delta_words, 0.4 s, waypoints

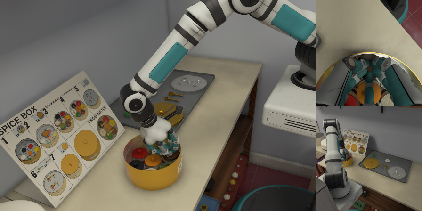R -17 637 729, 36 92 14, -48 31 -82, 9, tips 0 -13 147, 12 -4 148, 7 10 147, -7 10 146, -12 -4 146. Base. Camera 708, -5 53 85, 100 9 0

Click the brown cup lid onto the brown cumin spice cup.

R right 2 down 16 tipaway 0 close 9t500508495i486505492m493490493r507492494l511504493 B500500500
